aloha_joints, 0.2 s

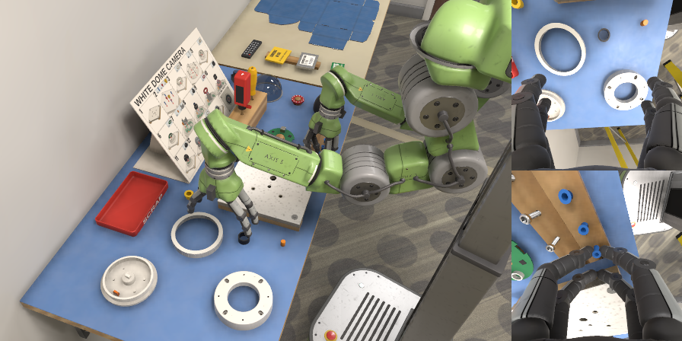R joints -17 -12 17 101 145 126 -18, 391 -62 35, 2 17 -99, -99 13 0, 5, tips 18 -11 147, 18 11 147, -18 8 147, -18 -8 147. L joints 30 -27 84 57 62 -150 41, 407 388 191, 0 -1 -100, -99 -17 0, 126, tips 18 74 147, 18 -74 147, -18 -74 147, -18 74 147. Torso joints 832. Base. Camera -27 900 1042, 38 -57 -72, -82 -57 2
[0.531, -0.479, 1.461, 0.995, 1.077, -2.609, 0.715, 1.00, 0.018, 0.074, 0.147, 0.018, -0.074, 0.147, -0.018, -0.074, 0.147, -0.018, 0.074, 0.147, -0.294, -0.213, 0.290, 1.757, 2.530, 2.190, -0.311, 0.04, 0.018, -0.011, 0.147, 0.018, 0.011, 0.147, -0.018, 0.008, 0.147, -0.018, -0.008, 0.147, 0.832, 0.000, 0.000, 0.000]

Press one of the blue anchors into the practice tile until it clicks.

[0.531, -0.479, 1.461, 0.995, 1.077, -2.609, 0.715, 1.00, 0.018, 0.074, 0.147, 0.018, -0.074, 0.147, -0.018, -0.074, 0.147, -0.018, 0.074, 0.147, -0.294, -0.213, 0.289, 1.757, 2.531, 2.189, -0.310, 0.02, 0.018, -0.008, 0.146, 0.018, 0.006, 0.145, -0.018, 0.006, 0.146, -0.018, -0.006, 0.146, 0.832, 0.000, 0.000, 0.000]
